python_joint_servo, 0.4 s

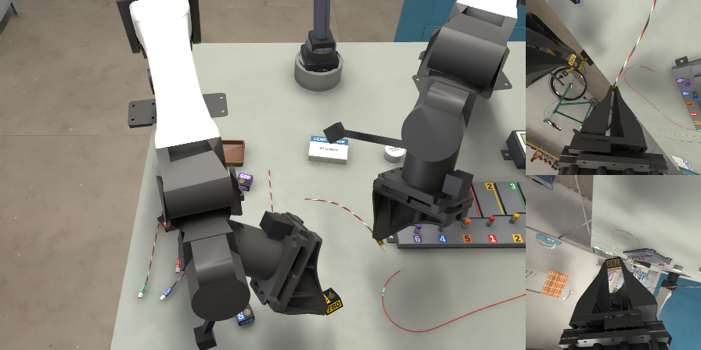R joints 7 36 73 51 34 -104, 548 -123 105, 9 84 -53, -82 -24 -51, 24. L joints 36 34 61 55 98 68, 474 -23 139, 48 -17 -86, -45 79 -41, 6. Camera 786 -217 692, -61 8 -79, 13 99 -1
right.servo_j([0.122, 0.629, 1.274, 0.895, 0.601, -1.816])
right.gripper.move(0.024)
left.servo_j([0.633, 0.589, 1.068, 0.968, 1.718, 1.187])
left.gripper.move(0.006)

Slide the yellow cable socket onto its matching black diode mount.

right.servo_j([0.273, 0.675, 1.313, 0.519, 0.497, -1.806])
right.gripper.move(0.014)
left.servo_j([0.468, 0.413, 1.282, 0.906, 1.591, 1.569])
left.gripper.move(0.000)
